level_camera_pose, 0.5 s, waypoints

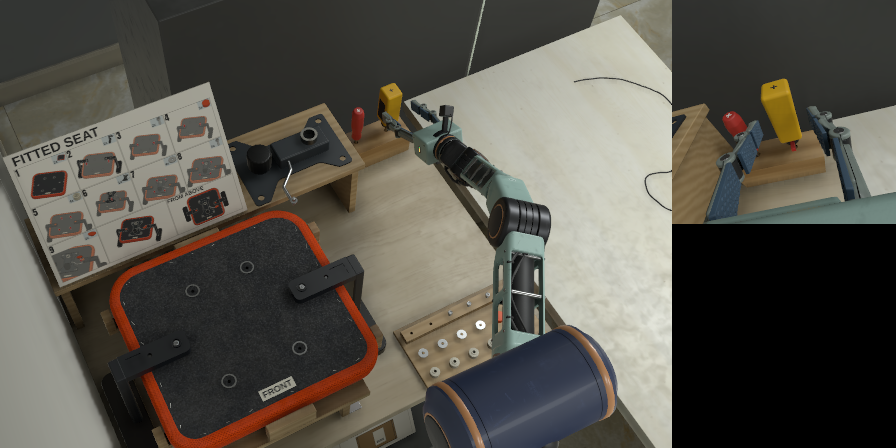R 208 1668 1371, -45 37 81, 88 0 48, 66. Base. Camera 1865, 3 84 54, 100 -3 0
R552917593455537581588500548066 B500500500

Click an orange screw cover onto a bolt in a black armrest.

R573919550452573548570500571066
